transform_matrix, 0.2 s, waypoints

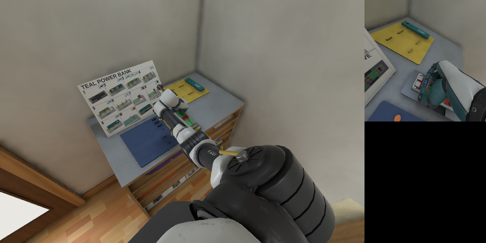R 542 -524 863, 24 2 -97, -8 -100 -4, 12, tips 18 28 107, 18 64 108, 7 45 63, -10 43 56, -22 42 51. Base. Head -46 48. Camera 48 -60 1523, 46 -48 -75, -71 -70 0
matrix: 0.967 -0.079 0.242 0.542 -0.087 -0.996 0.023 -0.524 0.239 -0.043 -0.970 0.863; gripper: 0.012; thumb: 0.018 0.028 0.107; index: 0.018 0.064 0.108; middle: 0.007 0.045 0.063; ring: -0.010 0.043 0.056; little: -0.022 0.042 0.051
base: 0.000 0.000 0.000
head: -0.795 0.837

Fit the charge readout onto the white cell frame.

matrix: 0.968 -0.079 0.239 0.542 -0.087 -0.996 0.024 -0.524 0.236 -0.044 -0.971 0.865; gripper: 0.000; thumb: 0.019 0.047 0.096; index: 0.022 0.045 0.097; middle: 0.007 0.044 0.063; ring: -0.010 0.044 0.056; little: -0.021 0.041 0.051
